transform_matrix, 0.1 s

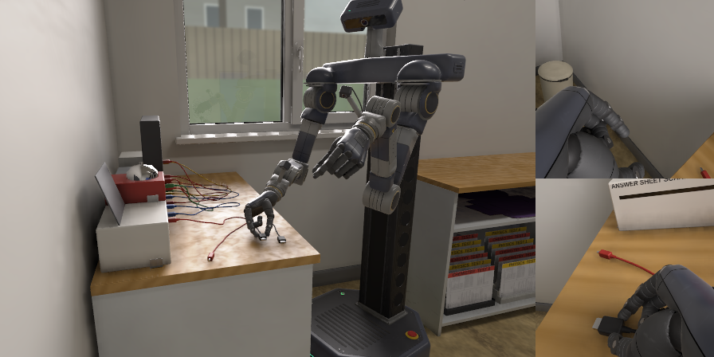R 549 68 785, 28 67 -68, 92 -39 0, 6, tips 16 32 124, 15 63 125, 7 44 68, -10 40 61, -21 40 55. L 526 266 995, 56 -47 -68, -65 -76 -1, 18, tips 15 -24 124, 15 -71 125, 6 -43 74, -10 -40 66, -21 -39 60. Base. Camera 1094 873 1175, -56 -80 -23, -82 58 0
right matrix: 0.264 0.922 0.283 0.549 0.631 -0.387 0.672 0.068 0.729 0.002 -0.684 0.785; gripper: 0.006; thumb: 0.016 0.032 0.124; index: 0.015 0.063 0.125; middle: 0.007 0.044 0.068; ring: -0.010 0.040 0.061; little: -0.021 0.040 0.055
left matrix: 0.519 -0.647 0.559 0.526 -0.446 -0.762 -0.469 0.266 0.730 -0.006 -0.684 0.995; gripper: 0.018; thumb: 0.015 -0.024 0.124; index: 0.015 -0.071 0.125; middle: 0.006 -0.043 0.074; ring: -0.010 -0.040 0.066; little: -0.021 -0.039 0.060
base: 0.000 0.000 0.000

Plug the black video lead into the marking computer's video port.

right matrix: 0.333 0.873 0.356 0.546 0.597 -0.488 0.637 0.041 0.730 0.001 -0.684 0.807; gripper: 0.000; thumb: 0.016 0.046 0.119; index: 0.017 0.049 0.121; middle: 0.007 0.043 0.066; ring: -0.010 0.040 0.058; little: -0.021 0.040 0.054
left matrix: 0.518 -0.647 0.559 0.526 -0.447 -0.762 -0.468 0.266 0.729 -0.008 -0.684 0.995; gripper: 0.019; middle: 0.006 -0.044 0.074; ring: -0.010 -0.040 0.065
